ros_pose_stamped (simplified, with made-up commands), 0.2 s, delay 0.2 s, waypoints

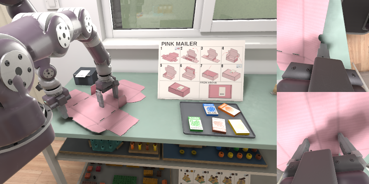R 542 -3 15, 0 -1 -100, 98 -17 0, 90. L 339 91 33, 6 -2 -100, -98 17 -7, 0. Base. Camera -47 -510 524, 74 42 -52, 47 -88 -4
right_pose: {position: {x: 0.5421, y: -0.0028, z: 0.0148}, orientation: {x: 0.766, y: 0.643, z: -0.002, w: 0.002}}
right_gripper: {position: 0.0901}
left_pose: {position: {x: 0.3395, y: 0.0912, z: 0.0331}, orientation: {x: -0.645, y: 0.763, z: -0.029, w: 0.017}}
left_gripper: {position: 0.0000}
base: {forward: 0.0000, left: 0.0000, turn_left: 0.000}

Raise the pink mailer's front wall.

right_pose: {position: {x: 0.5358, y: -0.0038, z: 0.0028}, orientation: {x: 0.769, y: 0.640, z: -0.004, w: -0.001}}
right_gripper: {position: 0.0904}
left_pose: {position: {x: 0.3686, y: 0.0897, z: 0.0581}, orientation: {x: -0.638, y: 0.758, z: -0.117, w: 0.072}}
left_gripper: {position: 0.0001}
base: {forward: -0.0001, left: 0.0002, turn_left: 0.000}
